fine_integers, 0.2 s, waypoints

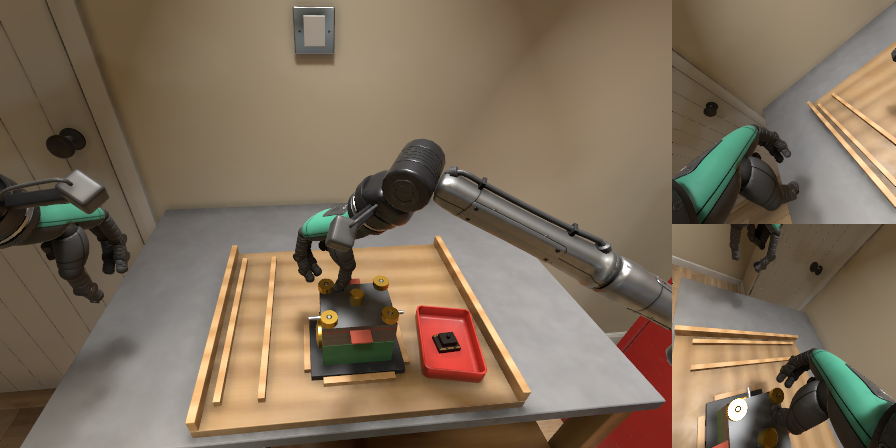R 508 -27 141, 0 1 -100, 66 75 0, 31, tips 15 23 124, 24 69 125, 6 70 125, -10 40 66, -21 39 59. L 482 257 185, 0 0 -100, -100 -1 0, 35, tips 15 -22 125, 24 -72 126, 7 -72 126, -10 -41 66, -21 -39 59. Base. Camera 151 -8 485, 82 -8 -57, -9 -100 1
50772,-2664,14067,-11145,-29302,-64,3137,1488,2339,12420,2413,6936,12484,577,7015,12543,-974,3996,6583,-2107,3914,5920,48209,25657,18545,22321,-22071,-3,3498,1469,-2196,12452,2354,-7199,12562,655,-7190,12556,-1002,-4057,6625,-2124,-3947,5916,0,0,0

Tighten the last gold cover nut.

50800,-2654,13304,-11158,-29304,-75,3130,1509,2300,12419,2467,6898,12480,606,7078,12538,-980,3999,6569,-2075,3918,5925,48199,25655,18564,22324,-22073,-2,3508,1483,-2242,12454,2350,-7191,12562,657,-7184,12559,-1005,-4058,6638,-2124,-3954,5865,-11,-10,0
